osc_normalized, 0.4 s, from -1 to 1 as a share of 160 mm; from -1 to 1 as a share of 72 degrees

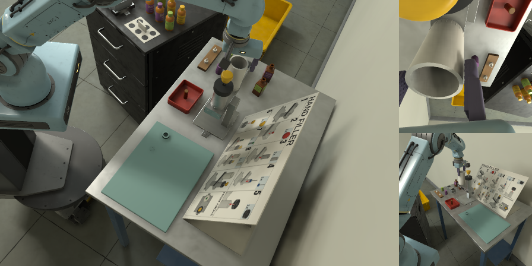R 666 -2 1034, 0 0 -100, -99 14 0, 67. Base. Camera 480 -621 1689, 13 50 -86, 99 -2 14

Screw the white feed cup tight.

[0.039, -0.132, -0.002, 0.002, -0.004, 0.594, -0.87, 0.000, 0.000, 0.000]
